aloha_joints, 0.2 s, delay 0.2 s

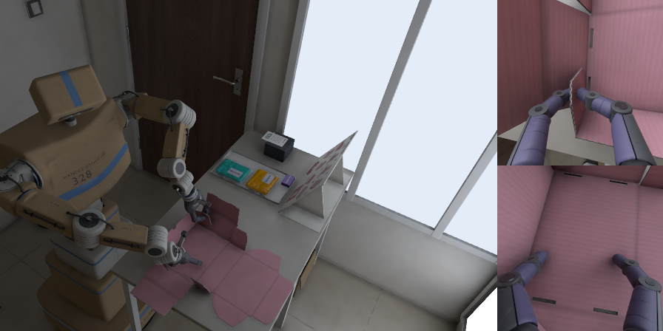R joints 84 -2 -92 31 -62 28 124, 505 -2 18, -4 58 -81, 100 7 0, 93, tips 0 -56 146, 0 54 146. L joints 114 -4 -127 85 -68 9 -96, 473 159 63, 25 25 -93, 1 -97 -26, 0, tips 0 2 143, 0 -10 148. Torso joints 420. Base. Camera 1019 -741 1297, -29 69 -66, 88 47 10
[1.990, -0.064, -2.217, 1.478, -1.188, 0.153, -1.681, 0.00, 0.000, 0.002, 0.143, 0.000, -0.010, 0.148, 1.465, -0.040, -1.611, 0.547, -1.088, 0.483, 2.160, 0.74, 0.000, -0.056, 0.146, 0.000, 0.054, 0.146, 0.420, 0.000, 0.000, 0.000]

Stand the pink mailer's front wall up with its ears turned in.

[2.036, 0.003, -2.176, 1.566, -1.209, 0.221, -1.702, 0.18, 0.000, 0.024, 0.145, 0.000, -0.029, 0.147, 1.437, -0.032, -1.601, 0.575, -1.072, 0.434, 2.147, 0.76, 0.000, -0.064, 0.145, 0.000, 0.048, 0.148, 0.419, 0.000, 0.000, 0.000]
